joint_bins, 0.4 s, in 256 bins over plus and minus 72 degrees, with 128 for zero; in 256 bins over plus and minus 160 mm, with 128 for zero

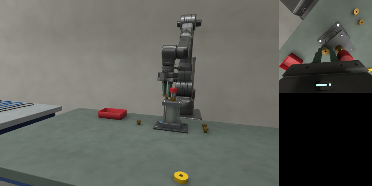R joints 3 11 108 0 61 -146, 383 -81 167, 0 0 -100, 59 81 0, 24. Torso joints 446. Base. Camera 1302 32 300, -95 -28 -14, -28 96 3

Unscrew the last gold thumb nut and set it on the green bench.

128 128 128 128 128 166 91 128 128 128 128
